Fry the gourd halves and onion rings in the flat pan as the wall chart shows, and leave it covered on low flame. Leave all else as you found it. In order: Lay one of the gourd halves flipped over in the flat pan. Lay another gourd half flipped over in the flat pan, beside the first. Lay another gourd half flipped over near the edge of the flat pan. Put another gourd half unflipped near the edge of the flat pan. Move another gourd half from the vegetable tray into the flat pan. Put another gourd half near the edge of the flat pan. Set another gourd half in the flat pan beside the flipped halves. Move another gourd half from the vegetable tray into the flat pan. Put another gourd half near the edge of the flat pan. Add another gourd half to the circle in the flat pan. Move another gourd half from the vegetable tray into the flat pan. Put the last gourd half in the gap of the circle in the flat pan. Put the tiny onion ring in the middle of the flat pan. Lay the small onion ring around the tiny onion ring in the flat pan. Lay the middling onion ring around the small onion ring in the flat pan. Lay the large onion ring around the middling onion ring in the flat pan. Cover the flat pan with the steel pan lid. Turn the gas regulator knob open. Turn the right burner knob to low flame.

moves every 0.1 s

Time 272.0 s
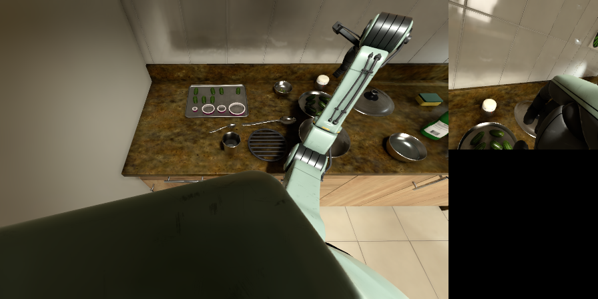C558 R609594396497595531577482561015t522532629i523581631m507552589r487548579e562613309 E576558

B516501565
B516501566
B516501567
B516501568
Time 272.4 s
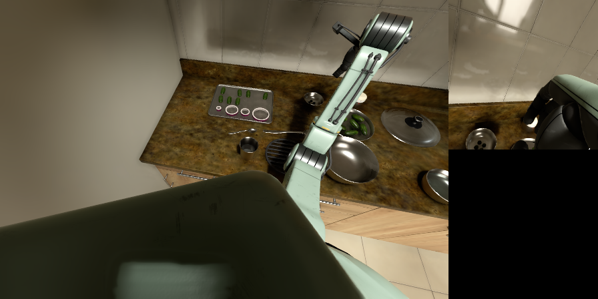C558 R609594396497595531577482561015t522532629i523581631m507552589r487548579e562613309 E576558

B517501566
B516501564
B515501562
B514501560
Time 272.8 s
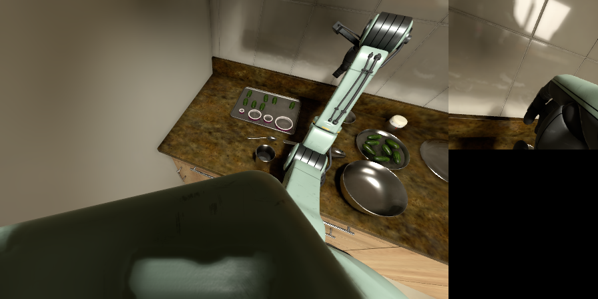C558 R609594396497595531577483561015t522532629i523581631m507552589r487548579e561613311 E576558

B514501555
B513501551
R501500499 B511501545
B509501540
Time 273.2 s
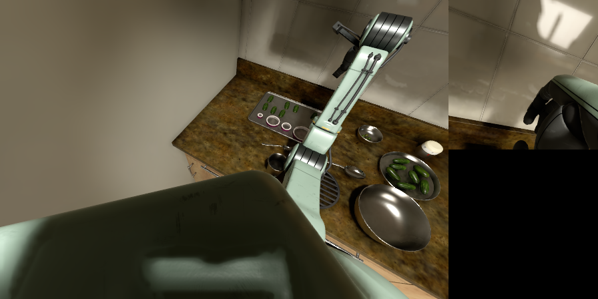C558 R609594396497595531577483561015t522532629i523581631m507552589r487548579e561613310 E576558

B508501533
B507501527
R501500499 B505500520
B503500513
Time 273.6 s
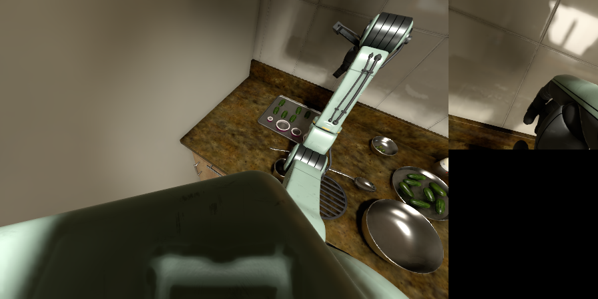C558 R609594395497595531577482561015t522532629i523581631m507552589r487548579e561613310 E576558

R501500498 B501500506
R500499499
hold
hold
hold
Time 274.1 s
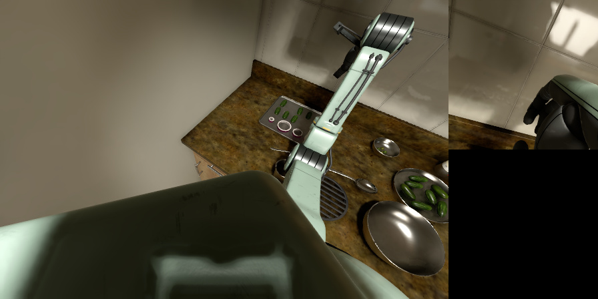C558 R609594395497595531577482561015t522532629i523581631m507552589r487548579e561613311 E576558

R493516504498510502500
R486531507495520504500
R481539509494524504500
R481540509494525504500
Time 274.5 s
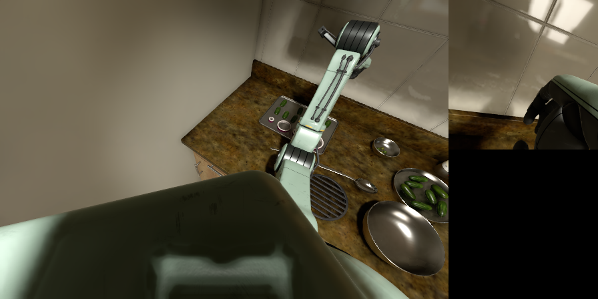C558 R605605398499597526590489541015t522532629i523581631m507552589r487548579e553617313 E576558

R482542506494526504500
R482542503494526504500
R481544500495526503500
R480546498497526502500
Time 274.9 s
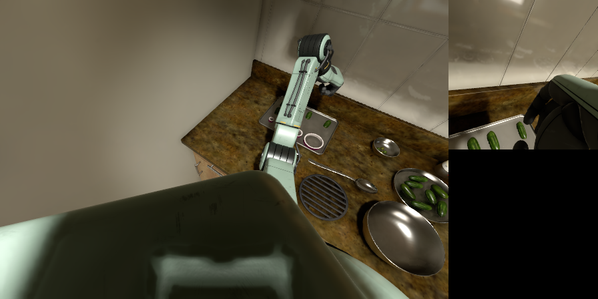C558 R597624399502598518600497504015t522532629i523581631m507552589r487548579e542619317 E576558

R480548495497526502500
R481548492498526502500
R483543492499523502500
R486535492499519501500
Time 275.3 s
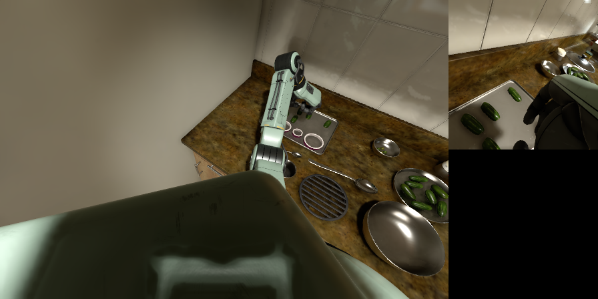C558 R589645396505599514594500466015t522532629i523581631m507552589r487548579e535621317 E576558

R492520495499511501500
hold
hold
hold
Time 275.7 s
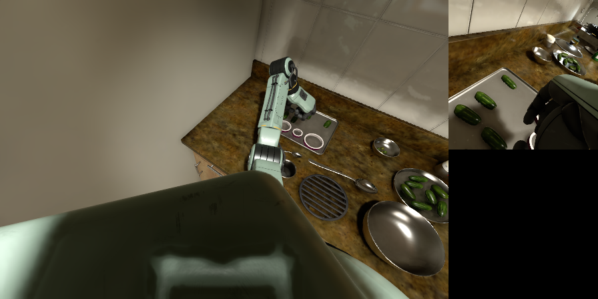C558 R586650394506599513590500457015t522532629i523581631m507552589r487548579e534621317 E576558

R505514509504506498500
R510527517508512496500
R509530515507511496500
R506525510506508497500
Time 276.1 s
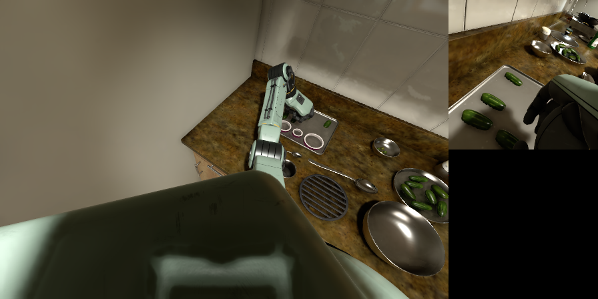C558 R590659400512597519584500446015t522532629i523581631m507552589r487548579e534618319 E576558

R503519505
R501513502
R504507499
R507504496
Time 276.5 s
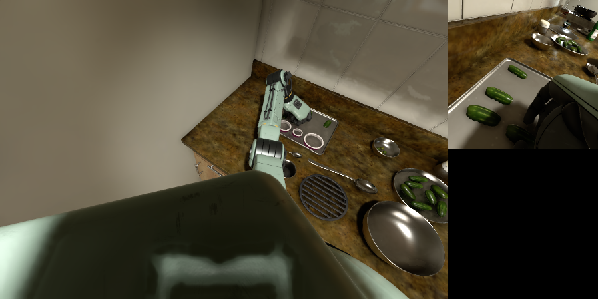C557 R591665401514597522582501443015t522532629i523581631m507552589r487548579e535617320 E576558

R509502494
R508502493
R508503494t501500499
R508504496
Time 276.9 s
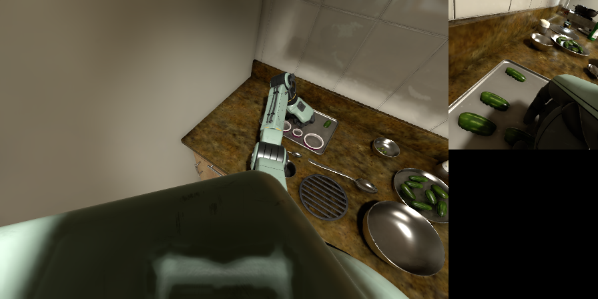C557 R595666399514597522582501443016t522531629i523581631m507552589r487548579e536620318 E576558

R507503501
R505503506
R502505506
R500508503t499501500
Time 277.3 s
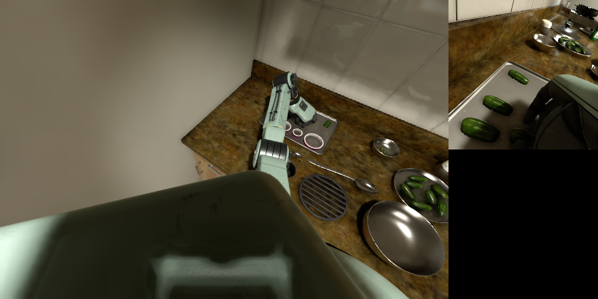C557 R597666400513597522582502443016t523532628i523581631m507552589r487548579e538617319 E576558

hold
hold
Rt499502501i500498500
Rt499505500i501494499
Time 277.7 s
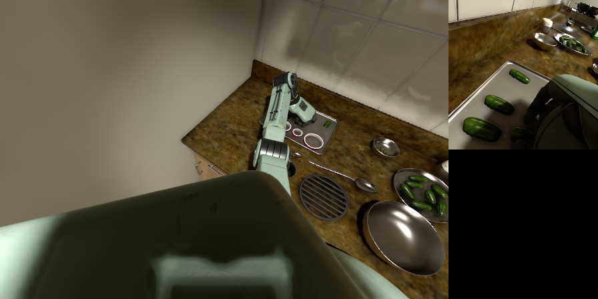C557 R597666401513596523582503443015t523532628i523581631m507552589r487548579e538617319 E576558

Rt499505500
Ri500495500
Ri500495500
Ri500495500
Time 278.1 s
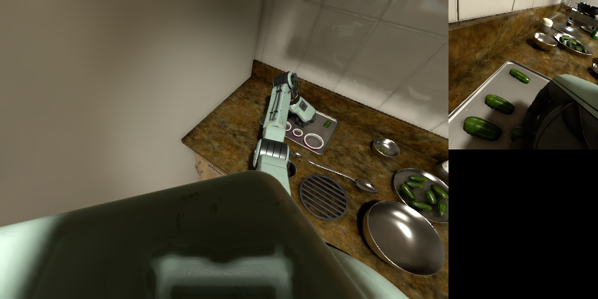C557 R597666401513596523582503443010t523534629i524574631m507552589r487548579e538617319 E576558

Rt499504500i501495500
Rt499501499i500497499
Rt500506497i501494497m500500498r500501498
Rt500510496i501491495m501500496r500500496
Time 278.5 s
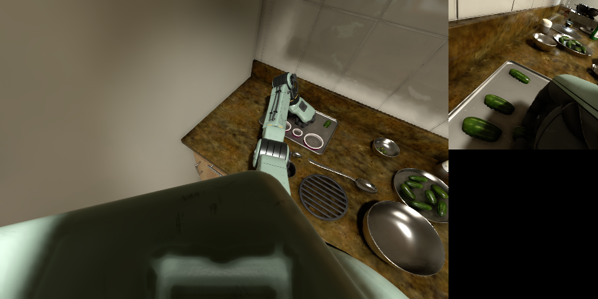C557 R597667401514596523582502443009t523535629i524574631m507552589r487548579e538617319 E576558

Rt500510496i502489495
R499499499t500511496m500500496r500500497
R500493499m500500496r500500497
R500484500m500500496r500500497
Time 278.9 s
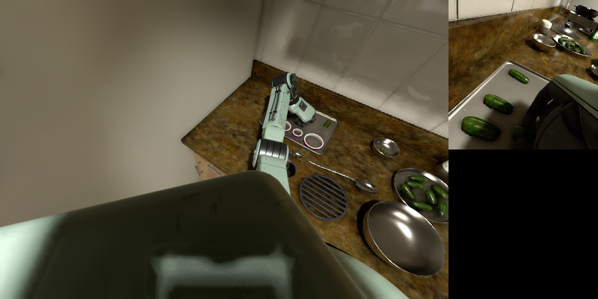C558 R597666400514597522582501443008t522535629i524573631m508552583r487549574e537617319 E576558

R500475501t501508496i502492496m500500496r500501497
R500467501500497500500t501505497i501495497m500500496r500501497
R501463502500492500500m500500496r500501497
R502465504499487499500i500494497m500501497r500501497
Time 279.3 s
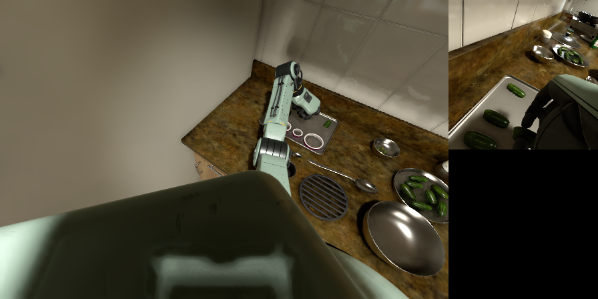C558 R597653401513597523585501448008t523535629i524574631m508552578r487549570e538616319 E576558

R503469505499483499500t500506497i501493497
R502471506499482499500t500507496i501492496m500502499r500501498
R502472506499482499500t500509496i502491496r500502499
R502472505500482499500i502490495
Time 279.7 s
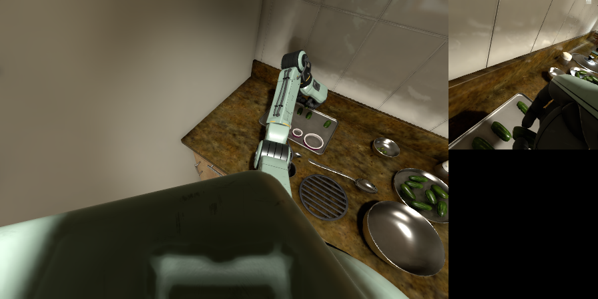C558 R598639403508597524596499472009t523535629i524574631m508554576r487551568e539618318 E576558

R502473504500481499500t500506497i501493497
R501473504500482498500t500505498i501494498m500500499
R501473503500482498500t500506497i501493497
R500474502500481499500t500507497i501492497
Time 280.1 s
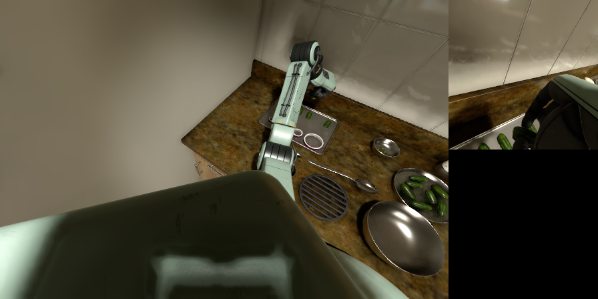C558 R598627405503597525600496500010t523535629i524574631m508554575r487552568e542618317 E576558

R500476501500482499500t500505497i501494497
R500476499500482498500
R499476498500482498500
R499477497501482498500
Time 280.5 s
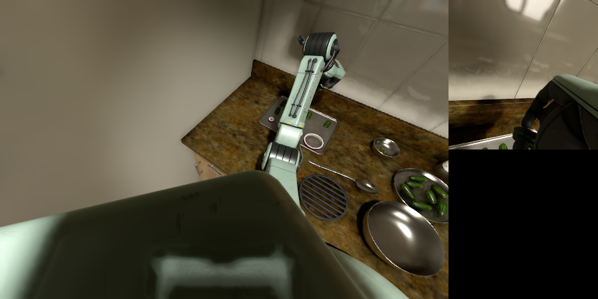C558 R597617405499597525596494528010t523535629i524574631m508554575r487552568e545618316 E576558

R499479496501482498500
R498480495501482498500
R497480493502482498500t500506497i501493496m500500501
R496481492502482498500t500505498i501494497
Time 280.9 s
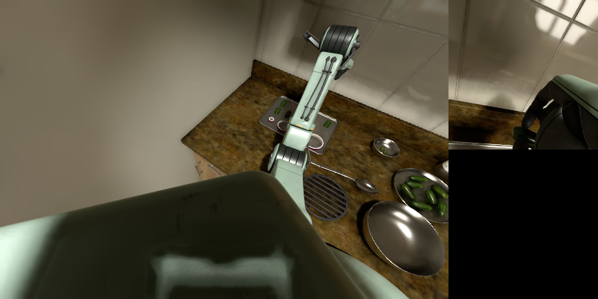C558 R596607403496597526584489553010t523535629i524574631m508554575r487552568e550618314 E576558

R496483491501482498500t500506497i501493496
R495484490502481498500t501507496i502492496
R495484489502482498500t501508496i502491496
R495486488502482498500t501510495i502490495
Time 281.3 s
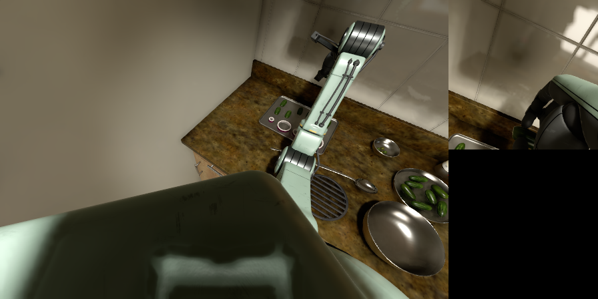C558 R594600399493596526565485574009t524535629i524574631m508554576r487552568e556617311 E576558

R494487487503482497500i501489494
R493488486503482497500
R493489485503482498500
R493491484503482498500
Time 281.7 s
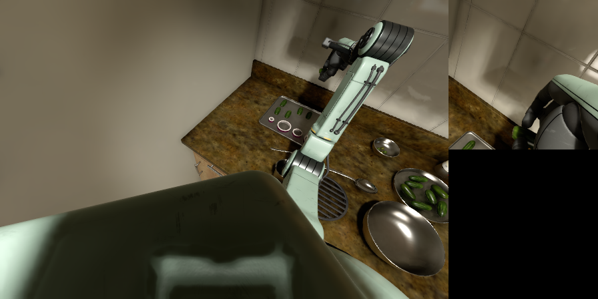C558 R591595393490595528542478588009t524535629i524574631m508554576r487552568e561618307 E576558

R492492484503482498500
R492492484503482498500
R491493483503482498500
R490494482503482497500
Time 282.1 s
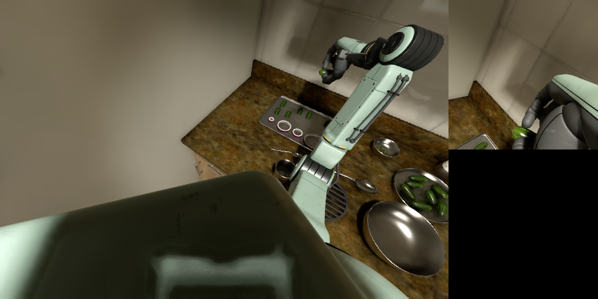C558 R587591386487595530515472595009t524535629i524574631m508554576r487552568e566618303 E576558

R490494482503482497500
R491494483503482498500
R492495485503484498500
R495498490502490499500
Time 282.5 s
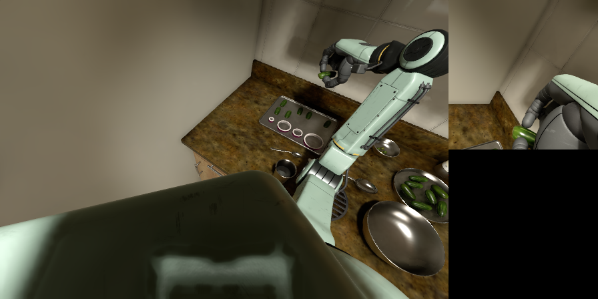C558 R583588378484594531488467594009t524535629i524574631m508554576r487552568e571618300 E576558

Rt500509496i502490495
Rt500508496i502491496
R500500501499500501500t499504498i501494498m500500499r500500499
hold
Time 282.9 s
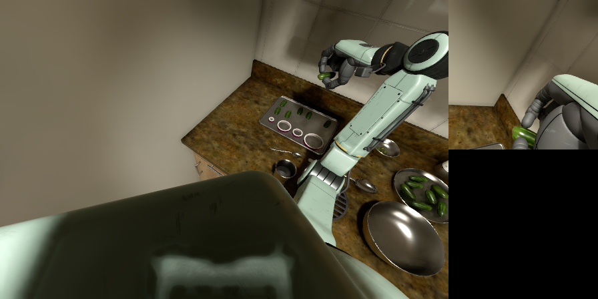C558 R582588377483594531486467593009t524535629i524574631m508554576r487552567e571618299 E576558

Ri501494497
B499500496
R500500500 B498500490
B497500482
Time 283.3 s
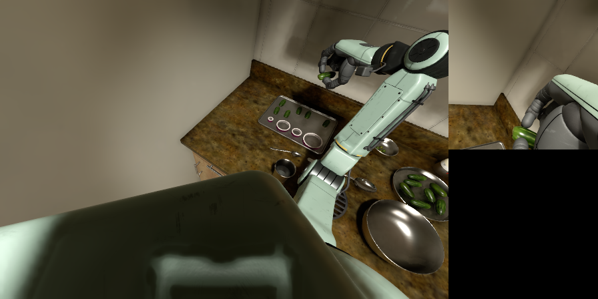C558 R582588377482594530486467593009t523535629i524574632m508554575r487552567e571618299 E576558

B496500475
R501500499 B494500468
R501500499 B493500461
B492500455
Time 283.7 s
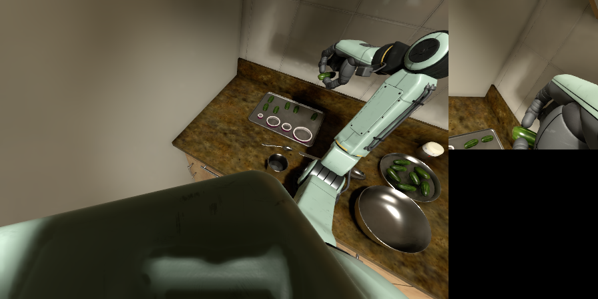C558 R582588377482594530486467593009t523535629i524574632m508554575r487552567e571618299 E576558

B491500451
R501500499 B490500446
B489501441
B489501437
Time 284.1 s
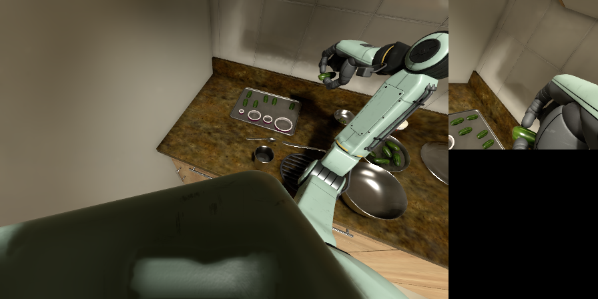C558 R583588377482594530486467593009t523535629i524574632m508554575r487552567e571618299 E576558

B488501436
B488501435
B488501433
B488501433
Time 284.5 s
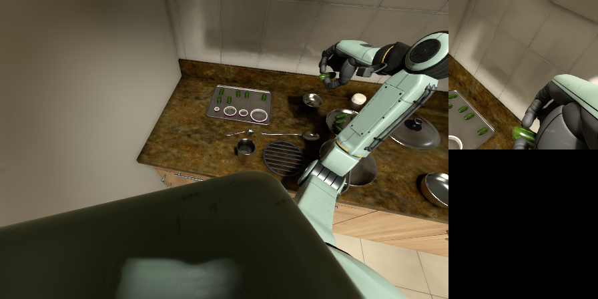C558 R583588377482594530486467593009t523535629i524574632m508554575r487552567e572618299 E576558

B488501434
B488501435
B488501438
B489501441
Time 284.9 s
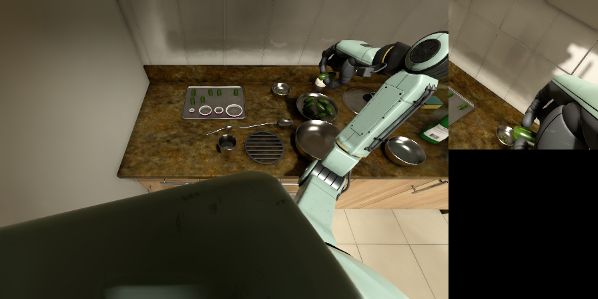C558 R583588377482594531486467593009t523535629i524574632m508554575r487552567e571618299 E576558

B490501444
B491501448
B491500454
B492500460
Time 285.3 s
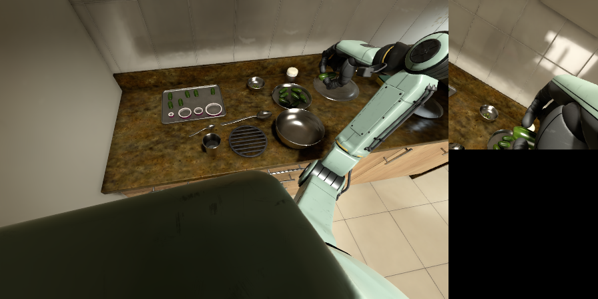C557 R583588377482594531486467593009t523535629i524574632m508554575r487552567e571618299 E576558

B494500465
B495500471
R500500501 B496500478
B498500486
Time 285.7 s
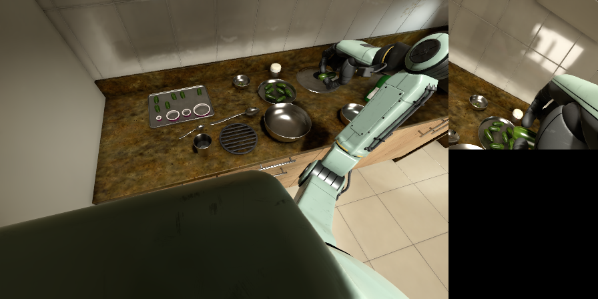C557 R583588377482594531486467593009t523535629i524574632m508554575r487552567e571618299 E576558

B499500493
R499500501
hold
hold
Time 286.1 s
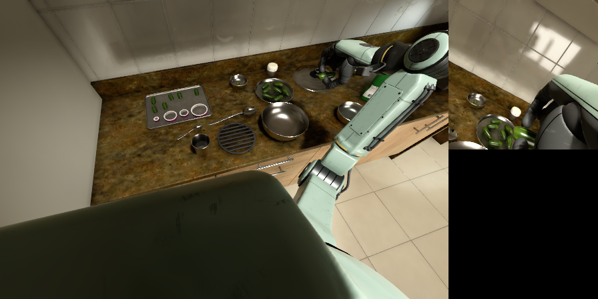C558 R582588378482594530486467593009t523535629i524574632m508554575r487552567e571618299 E576558

hold
hold
B502500500
B505500500
B508500500
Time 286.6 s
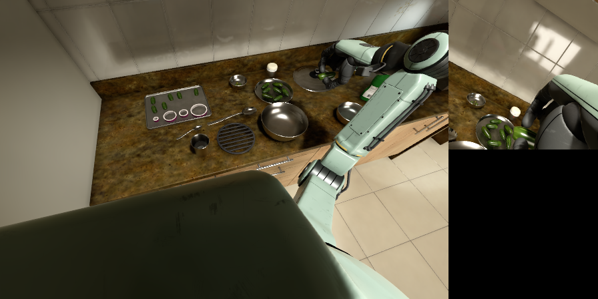C557 R582588378483594531486467593009t523535629i524574632m508554575r487552567e571618299 E576558

B511500500
B515500500
B518500500
B521500501
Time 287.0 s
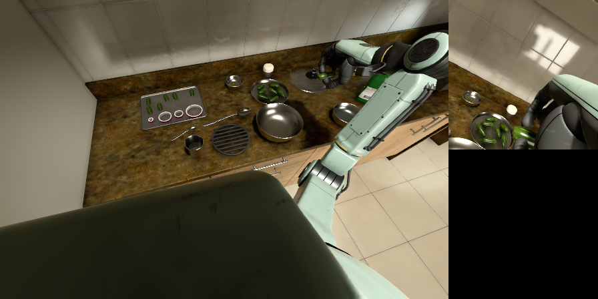C558 R582588378483594530486467593009t523535629i524574632m508554575r487552567e570618299 E576558

B523500501
B526500501
B529500500
B532500501
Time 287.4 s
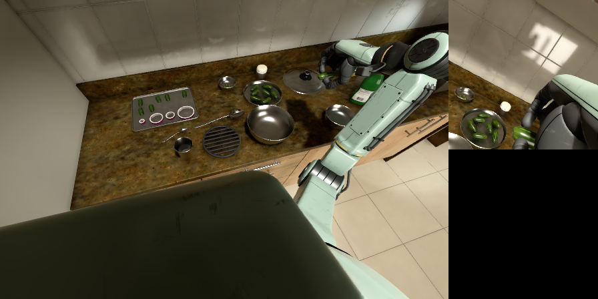C557 R582588378483594530486467593009t523535629i524574632m508554575r487552567e570618299 E576558

B535500501
B538500501
Rt501504498r500500501 B540500501
B542500502
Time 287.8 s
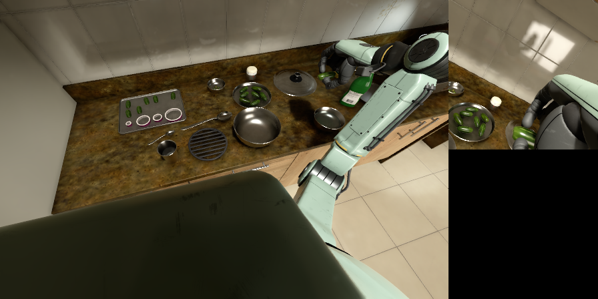C558 R582588378483594530486467593010t524535629i524574631m508554575r487552567e569618299 E576558

B545500502
B548500502
B550500502
B551500502
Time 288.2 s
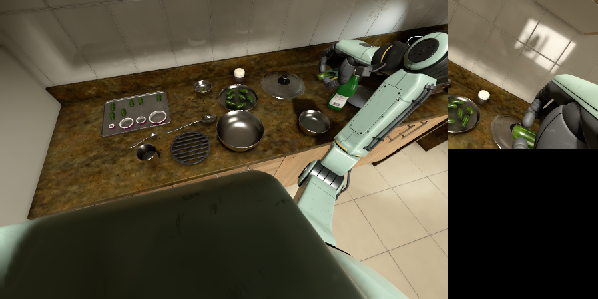C558 R582588378482594530486467593010t524535629i524573631m508554575r487552568e568618299 E576558

B553500502
B556500502
B557500502
B559500502
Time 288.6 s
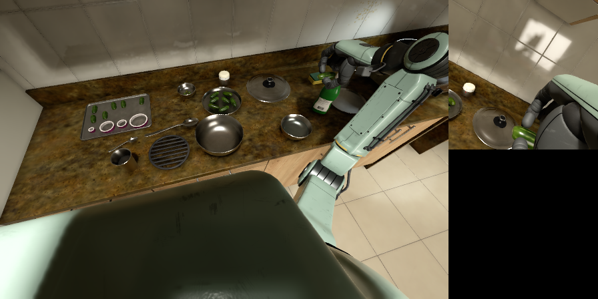C558 R582588378482594530486467593010t524535629i524573631m508554575r487552568e568618299 E576558

B560500502
B562500502
B563500502
B564500502
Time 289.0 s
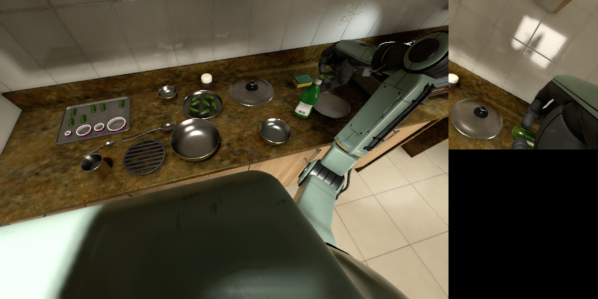C558 R582588378482594530486467593010t524535629i524573631m508554575r487552568e568618298 E576558

B565500503
B566500503
B567500502
B567500502
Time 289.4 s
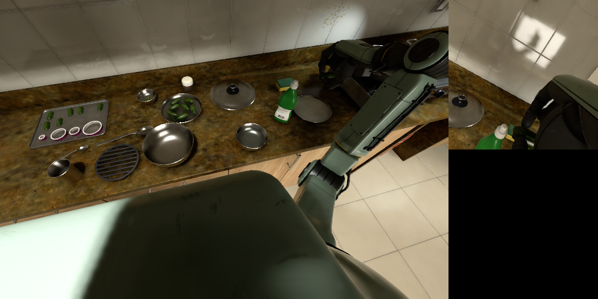C558 R582588378483594530486467593010t524535629i524573631m508554575r487552568e568618298 E576558

B567500503
B568500503
B568500503
B568500502
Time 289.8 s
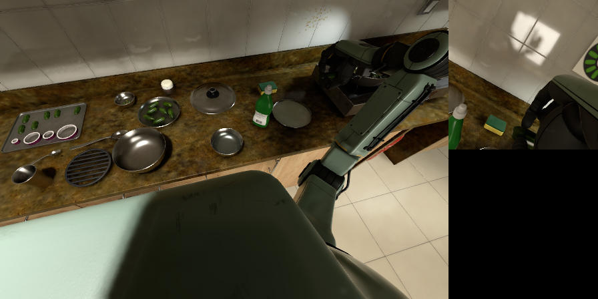C558 R582588378482594530486467593010t524535629i524573631m508554575r487552568e568618298 E576558

B568500502
B567500502
B567500503
B566500503
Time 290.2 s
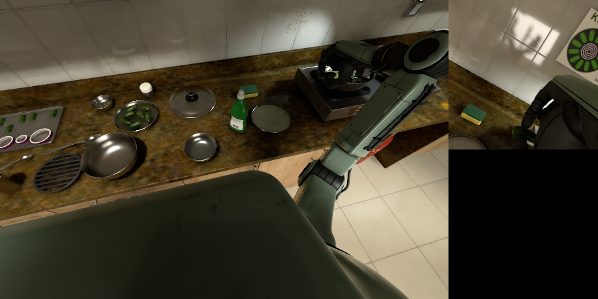C558 R582588378482594530486467593010t524535629i524573631m508554575r487552568e568618298 E576558

B566500503
B565500502
B564500502
B562500502
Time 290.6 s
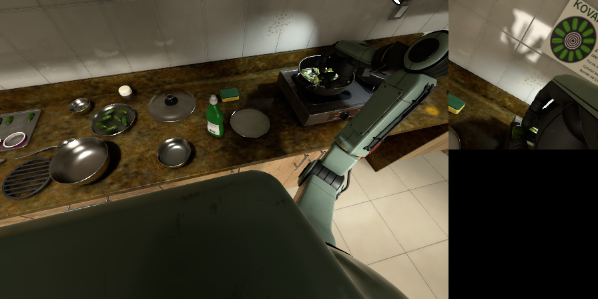C558 R582588378482594530486467593010t524535629i524573631m508554575r487552568e568618298 E576558

B561501503
B560501503
B558500500
B557500499
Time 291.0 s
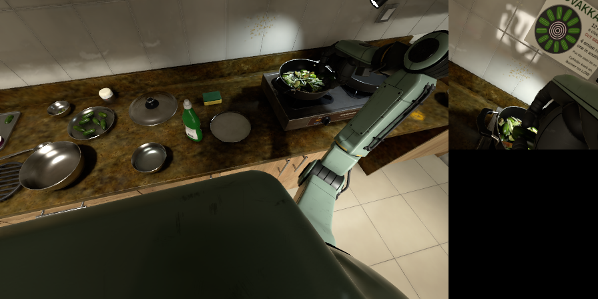C558 R582588378482594530486467593010t524535629i524573631m508554575r487552568e568618298 E576558

B555500501
B553500502
B550500502
B548500502
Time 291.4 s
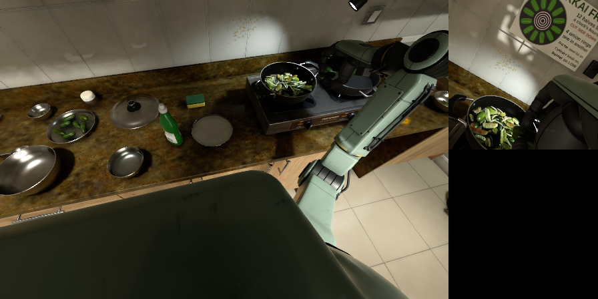C558 R582588378482594530486467593010t524535629i524573631m508554575r487552568e569618299 E576558

B546500502
B544500502
B542500502
B540500501
